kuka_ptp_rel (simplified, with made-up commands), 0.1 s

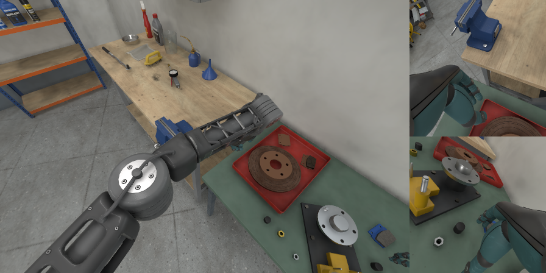R joints 86 116 -127 89 145 -33 -84, 242 -665 66, 0 1 -100, 96 27 0, 96, tips 15 -8 124, 24 102 125, 6 103 126, -10 40 66. L joints 87 -17 -92 36 75 -89 153, 635 -127 240, 24 -44 -86, 4 -89 46, 23, tips 15 -28 124, 20 -66 126, 3 -66 126, -12 -66 122. Torso joints 442. Base. Camera 234 5 778, 61 4 -79, 7 -100 0

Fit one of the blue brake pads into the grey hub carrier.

R: PTP_REL {A1 1.82, A2 2.11, A3 -1.01, A4 -2.15, A5 0.19, A6 -4.18, A7 -4.46}
R: GRIP(96.0)
L: GRIP(22.5)
